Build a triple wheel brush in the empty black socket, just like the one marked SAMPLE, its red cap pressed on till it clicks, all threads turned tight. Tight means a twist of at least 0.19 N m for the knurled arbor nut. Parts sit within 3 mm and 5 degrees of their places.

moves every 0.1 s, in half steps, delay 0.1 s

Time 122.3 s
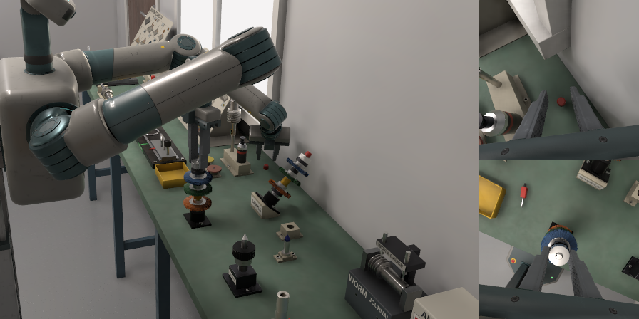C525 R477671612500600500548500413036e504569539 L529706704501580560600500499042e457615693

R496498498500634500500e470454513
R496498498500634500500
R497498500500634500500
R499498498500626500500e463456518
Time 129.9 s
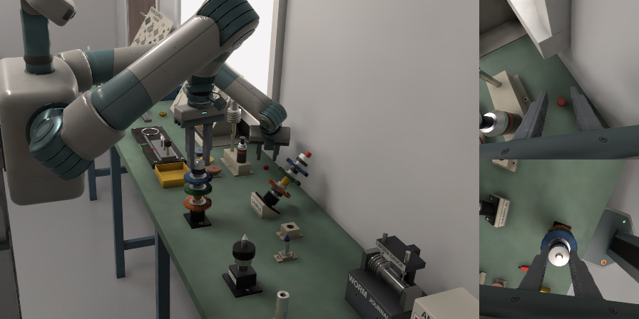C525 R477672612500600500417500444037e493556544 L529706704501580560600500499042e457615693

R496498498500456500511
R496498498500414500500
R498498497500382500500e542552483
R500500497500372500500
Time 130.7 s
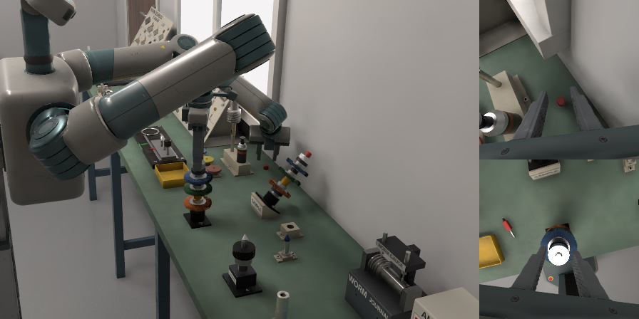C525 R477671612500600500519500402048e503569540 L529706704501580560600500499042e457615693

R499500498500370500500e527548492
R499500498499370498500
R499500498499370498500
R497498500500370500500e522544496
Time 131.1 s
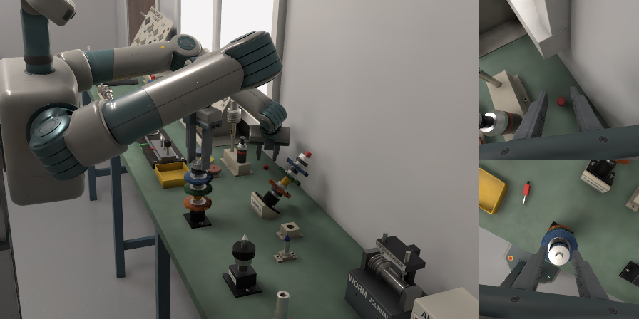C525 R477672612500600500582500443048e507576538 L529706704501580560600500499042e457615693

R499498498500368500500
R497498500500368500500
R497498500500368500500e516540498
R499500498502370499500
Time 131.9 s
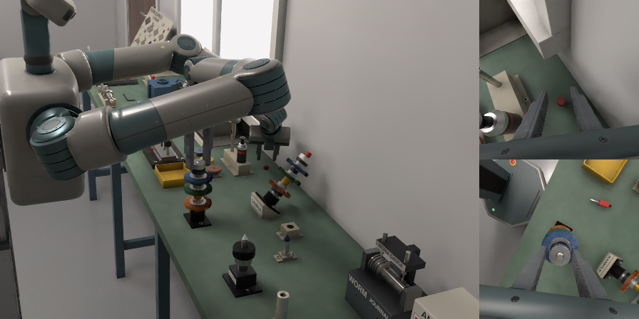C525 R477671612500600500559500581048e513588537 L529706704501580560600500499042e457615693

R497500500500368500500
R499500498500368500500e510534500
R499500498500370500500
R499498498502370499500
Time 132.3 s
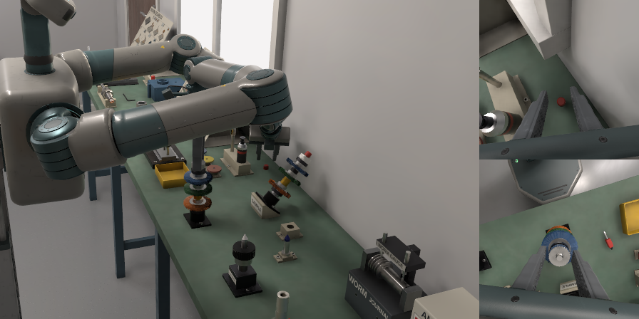C525 R477672612500600500485500599048e514594537 L529706704501580560600500499042e457615693

R497498500500370500500e508532501
R497498500500368500500
R497498500500368500500e505526504
R497500500500368500500
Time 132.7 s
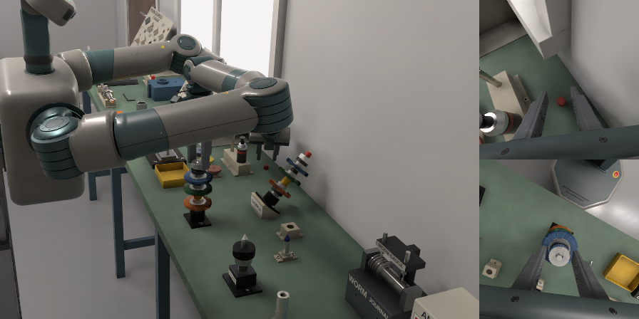C525 R477671612500600500420500560048e515599537 L529706704501580560600500499042e457615693

R499498498502370499500
R499498498500376500500
R499498498500412500500
R497498500500460500460e500504503
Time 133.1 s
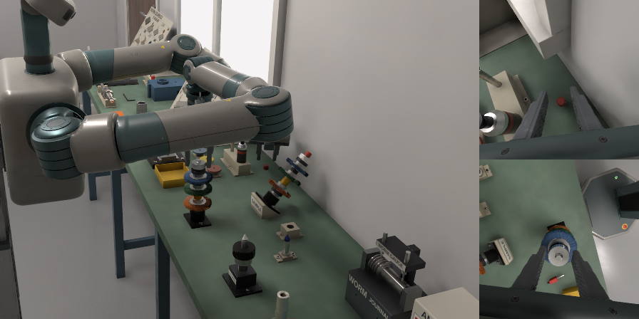C525 R477671612500600500400500493048e516603538 L529706704501580560600500499042e457615693

R497500500500528500460
R497498500500582500460
R497500500500616500490
R499500498500628500490e496478495
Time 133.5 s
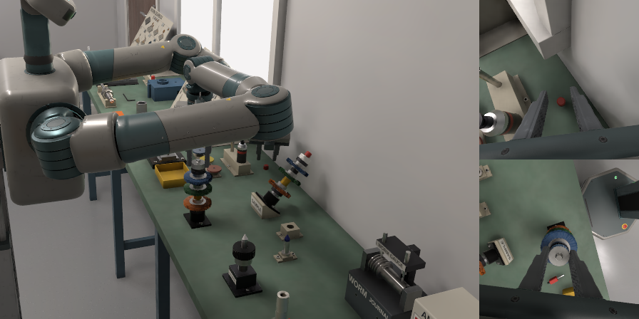C525 R477671612500600500403500525037e516601538 L529706704501580560600500499042e457615693

R499500498500630500490
R499500498500632500500
R497500500500632500500e493474500
R497500500500632500500
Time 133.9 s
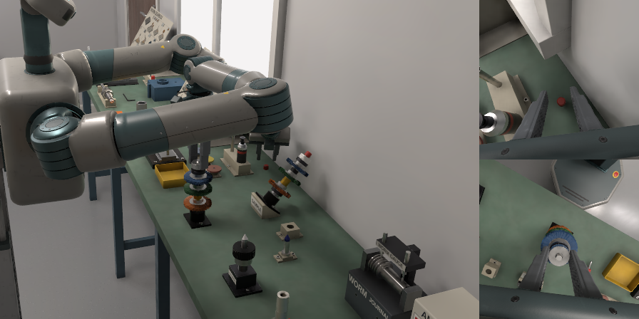C525 R477672612500600500449500586037e515597537 L529706704501580560600500499042e457615693

R497500500500630500500
R499498498500630500500
R499498498500630500500e492470499
R499498498500632500500
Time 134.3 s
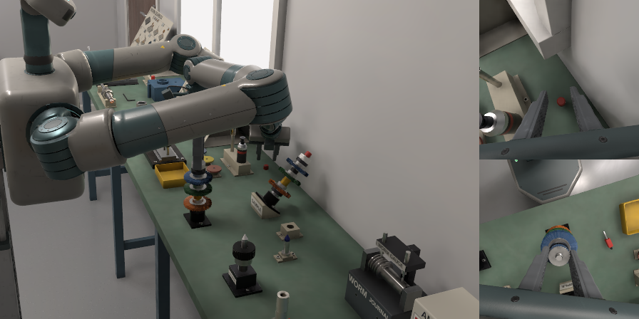C525 R477672612500600500523500597037e514592537 L529706704501580560600500499042e457616693

R498500497500632500500
R496500498500632500500
R499498498500632500500e488470504
R499498498500632500500
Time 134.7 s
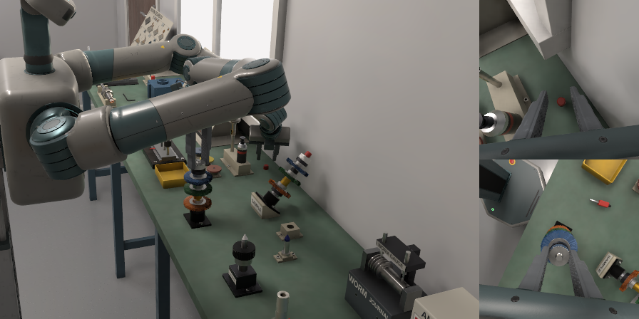C525 R477672612500600501585500553037e512586537 L529706704501580560600500499042e457615693

R499498498500630500500
R498498497500630500500e486468505
R498498497500630500500
R496498498500632500500e482462506
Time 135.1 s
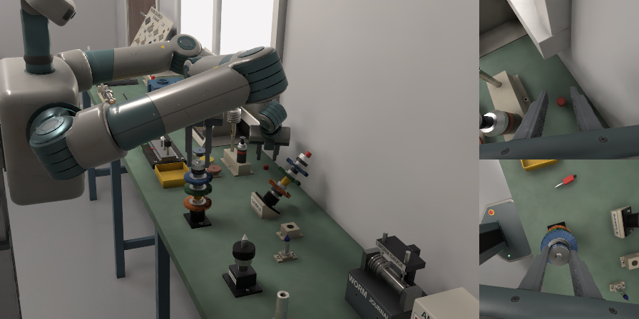C525 R477672612500600500598500479037e509580538 L529706704501580560600500499042e457615693

R497498500500632500500
R497498500500632500500e479462508
R499498498501632502500
R499498498501632502500e478460507
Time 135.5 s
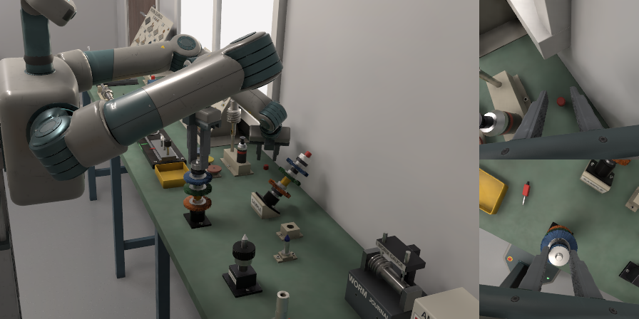C525 R477672612501600500554500416037e506573539 L529706704501580560600500499042e457616693

R499498498501630502500
R497498500500630500500
R497498500500630500500e472458513
R497498500500632500500
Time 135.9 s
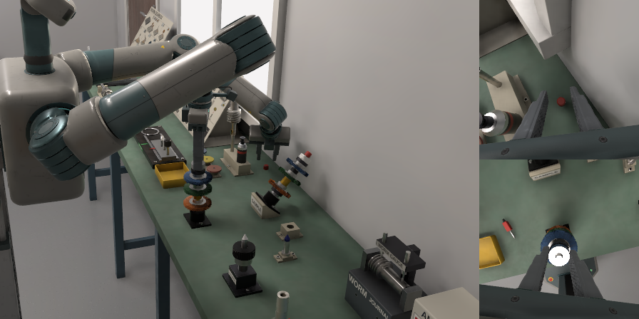C525 R477672612500600500480500402037e501565541 L529706704501580560600500499042e457615693

R497498500500632500500
R496498498500624500500e465456516
R499498498500588500500
R499498498500546500500
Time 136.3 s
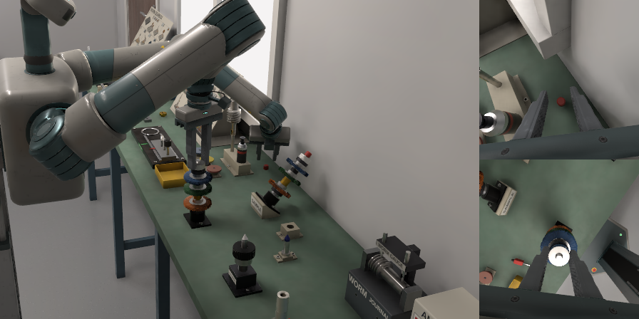C525 R477672612500600500419500442037e495558544 L529706704501580560600500499042e457616693

hold
hold
hold
R496498498500458500511
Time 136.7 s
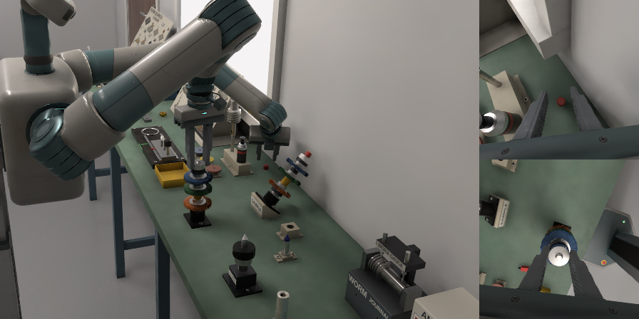C525 R477672612500600500417500444037e494557544 L529706704501580560600500499042e457616693

R496498498500414500500
R497498500500380500500e541550484
R500500497500372500500
R499500498500370500500
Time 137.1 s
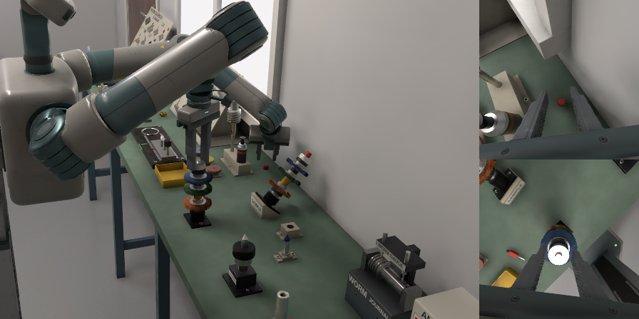C525 R477672612500600500461500408048e500563541 L529706704501580560600500499042e457615693

R499500498500370500500e535552486
R497498500500368500500
R499498498500368500500
R497498500500368500500e527546492
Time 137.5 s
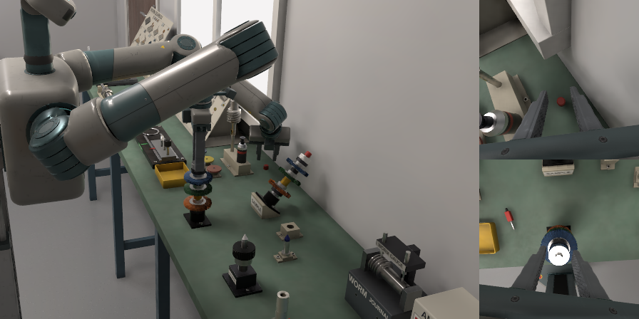C525 R477672612500600500537500407048e505572539 L529706704501580560600500499042e457615693

R499500498500370500500
R499500498500370500500
R499500498500370500500e519542496
R497498500502368499500
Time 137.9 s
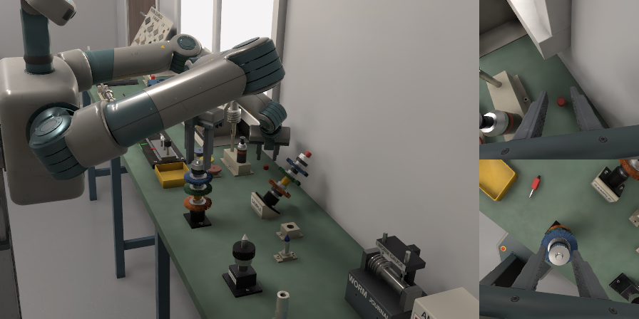C525 R477672612499600500591500460048e509579538 L529706704501580560600500499042e457615693

R497498500502368499500
R496498498502368499500e516540498
R499500498499368498500
R499500498499370498500
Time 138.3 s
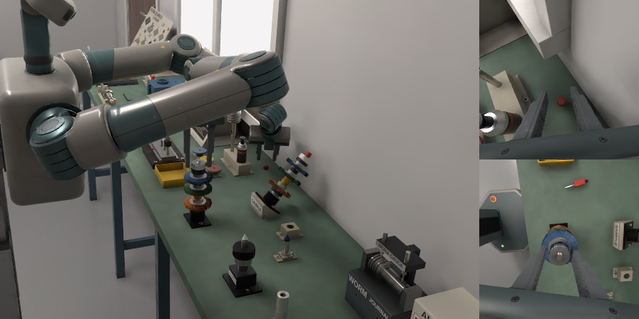C525 R477672612500600500589500545048e511585537 L529706704501580560600500499042e457615693

R499498498499370498500e513536500
R499498498500370500500
R497498500500368500500e510532500
R497500500500368500500
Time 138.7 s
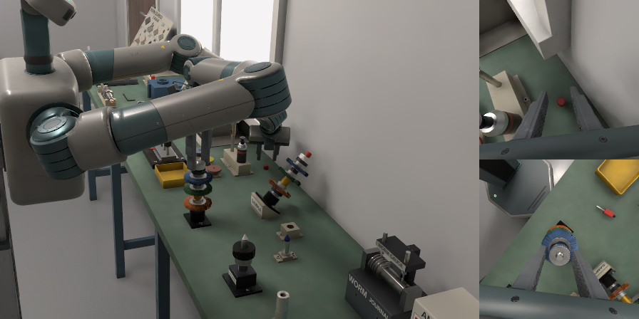C525 R477672612500600500541500591048e513591537 L529706704501580560600500499042e457615693

R497500500500368500500
R497500500500370500500e510532497
R499498498502370499500
R499498498502368499500
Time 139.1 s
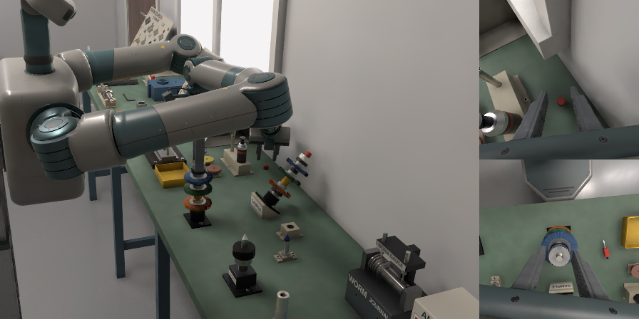C525 R477672612500600500466500594048e515596537 L529706704501580560600500499042e457615693

R497498500500368500500e507528500
R497498500500368500500
R497498500500370500500
R499498498500370500500e506528501
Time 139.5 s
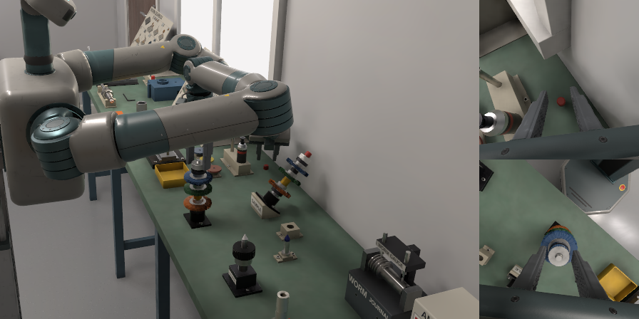C525 R477672612500600500406500534048e516601537 L529706704501580560600500499042e457616693

R499500498500376500500
R499500498500412500500
R497500500500460500460
R497498500500528500460
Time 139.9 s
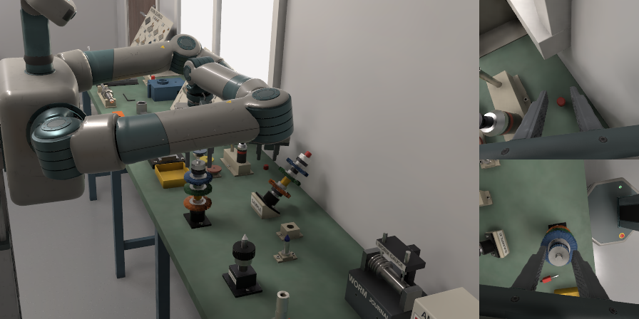C525 R477672612500600500401500488037e516604538 L529706704501580560600500499042e457615693

R497498500500580500490e497484500
R497498500500614500490
R497498500500628500490
R499498498500632500500e495476496
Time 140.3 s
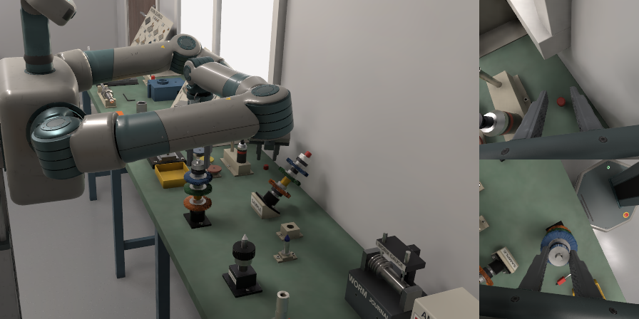C525 R477672612500600500409500542037e516601537 L529706704501580560600500499042e457615693

R499498498500632500500
R499498498500630500500
R497498500500630500500
R497498500499630498500e494472499
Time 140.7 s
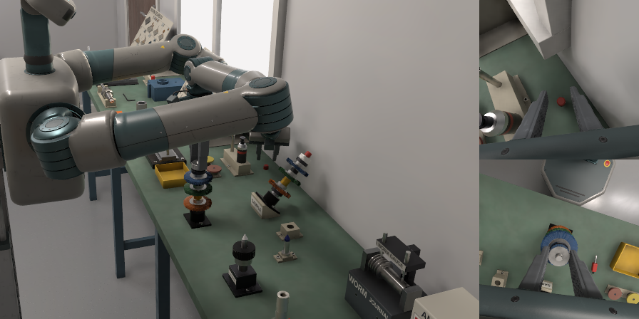C525 R477672612500600500465500594037e515597537 L529706704501580560600500499042e457615693

R497498500499632498500
R499498498500632500500
R499498498500632500500e492472499
R498498497500632500500
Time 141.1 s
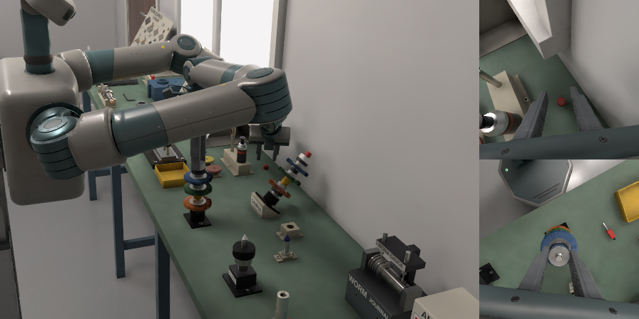C525 R477672612500600500541500591037e513591537 L529706704501580560600500499042e457615693

R498498497500632500500
R498498497500630500500e488468501
R499498498498630501500
R499498498498630501500
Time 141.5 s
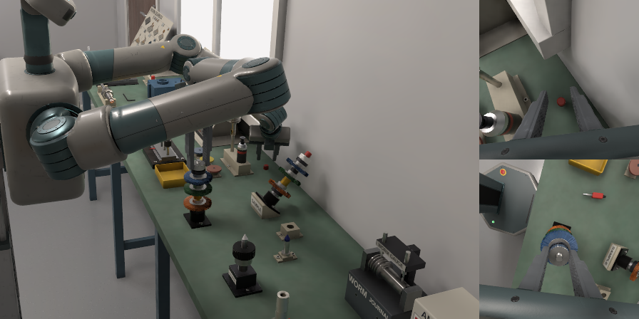C525 R477672612500600501593500537037e511585537 L529706704501580560600500499042e457615693

R499498498500632500500e486468505
R498498497500632500500
R496498498500632500500
R496498498500632500500e482464506
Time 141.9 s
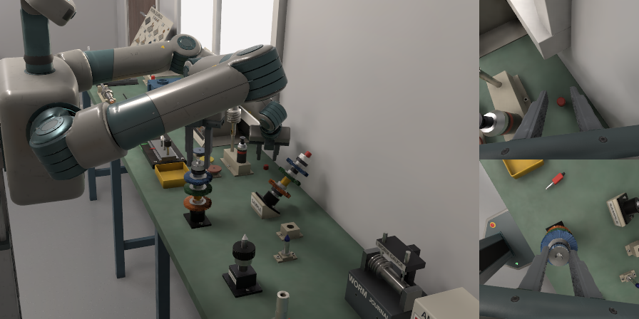C525 R477672612500600500592500461037e509580538 L529706704501580560600500499042e457615693

R496498498500630500500
R498498497501630502500e479462506
R499498498501632502500
R497498500501632502500
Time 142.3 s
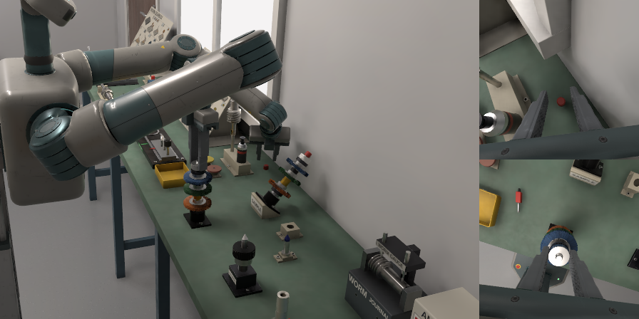C525 R477672612500600500538500408037e505572539 L529706704501580560600500499042e457615693

R497498500500632500500e476460511
R497498500500630500500
R497498500501630502500e470456513
R497498500500630500500
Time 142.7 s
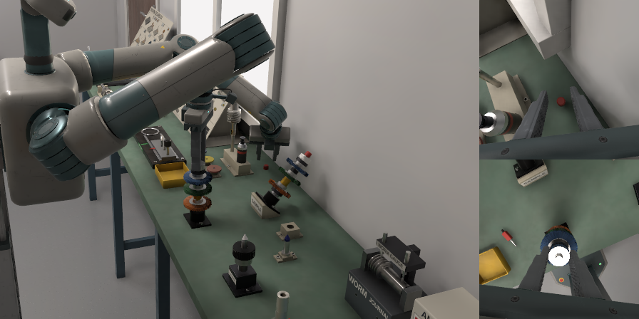C525 R477672612500600500462500407037e500565541 L529706704501580560600500499042e457616693

R497498500500624500500
R499498498500588500500
R499498498500548500500
hold
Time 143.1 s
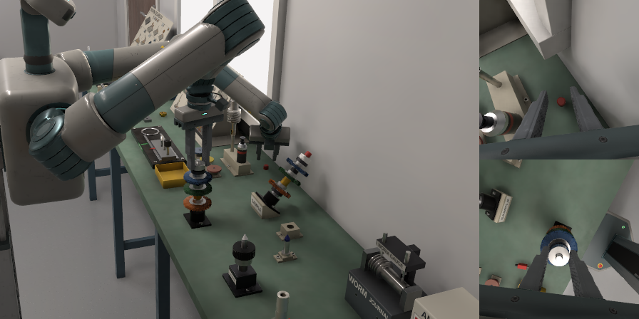C525 R477672612500600500418500442037e496559543 L529706704501580560600500499042e457616693

hold
hold
hold
R496498498500456500511
R496498498500412500500e529536488
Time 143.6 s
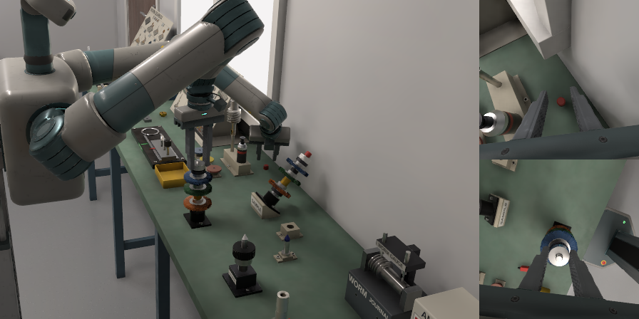C525 R477672612500600500425500434048e496559543 L529706704501580560600500499042e457615693

R499498498500380500500
R499498498500372500500
R499498498500370500500e535552486
R499500498500370500500
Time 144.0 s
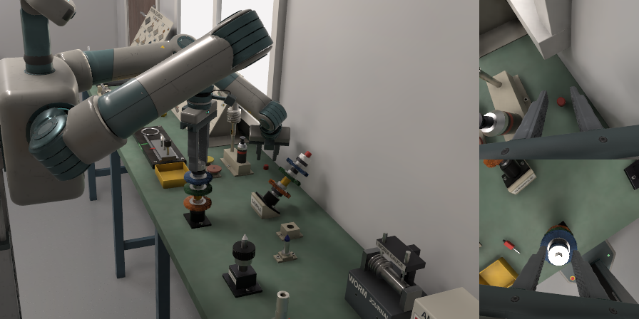C525 R477672612500600500481500402048e502567540 L529706704501580560600500499042e457616693

R499500498500368500500
R497500500500368500500e527546492
R497498500500368500500
R497498500500368500500
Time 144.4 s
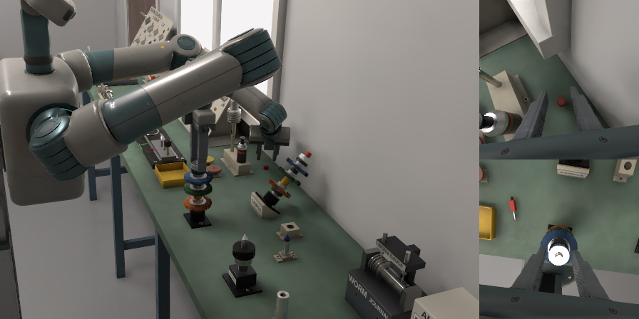C525 R477672612500600500556500417048e506575539 L529706704501580560600500499042e457615693

R499498498500370500500e521542494
R499500498502370499500
R499500498502370499500
R497500500500368500500e517540500
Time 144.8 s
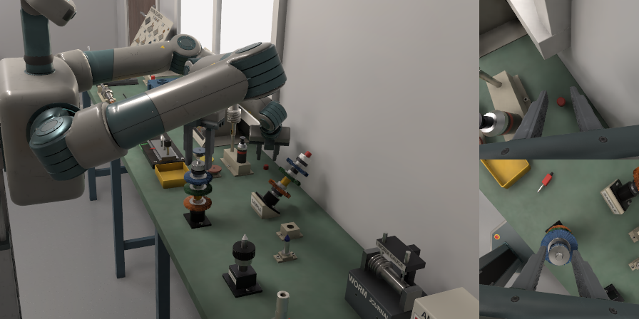C525 R477672612500600500598500480048e510582537 L529706704501580560600500499042e457615693

R497498500499368498500
R497498500499368498500
R499498498500368500500e513536498
R499500498500368500500
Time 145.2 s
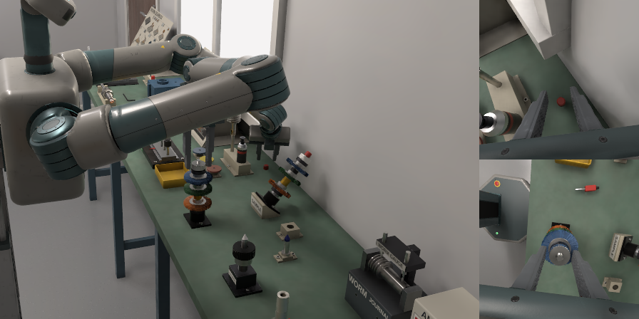C525 R477672612500600500584500555048e512588538 L529706704501580560600500499042e457615693

R499498498500368500500
R497500500502370499500e510534500
R497498500502370499500
R499498498500370500500
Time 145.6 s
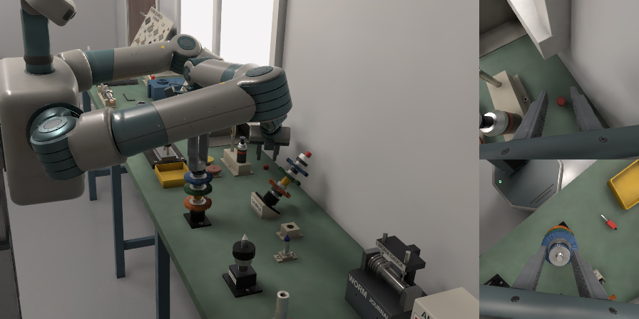C525 R477672612500600500521500598048e514593537 L529706704501580560600500499042e457615693

R499498498500368500500e508532501
R499500498500368500500
R497500500500368500500
R497500500500368500500e507528500
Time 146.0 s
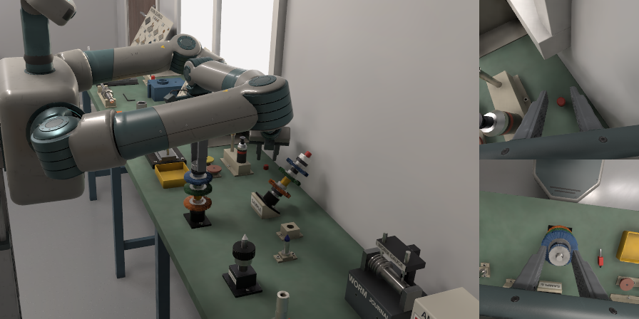C525 R477672612500600500446500584048e515598537 L529706704501580560600500499042e457615693

R497498500500368500500
R497498500502368499500
R499498498502368499500
R499498498500376500500e506526498
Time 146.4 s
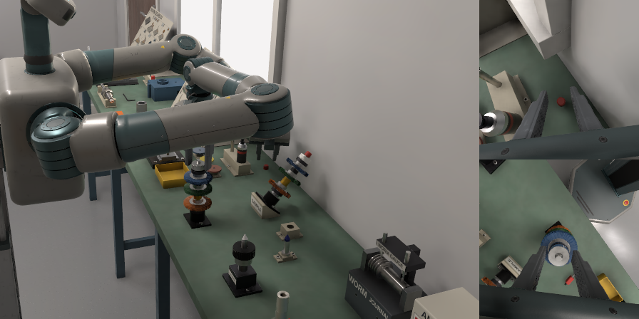C525 R477672612500600500402500522048e516602537 L529706704501580560600500499042e457615693

R499498498500412500500
R497498500500454500500
hold
hold
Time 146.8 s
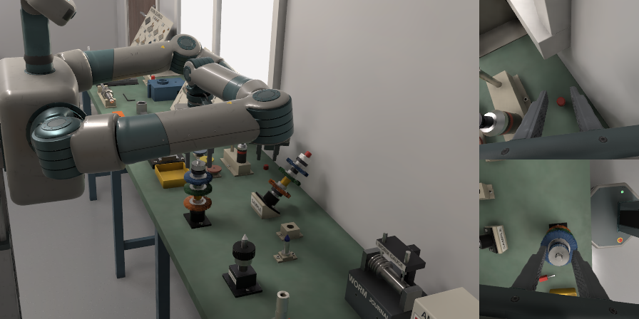C525 R477672612500600500401500483048e517604538 L529706704501580560600500499042e457615693

hold
R499500498500500500460
R499500498500500500460
R497498500500500500463
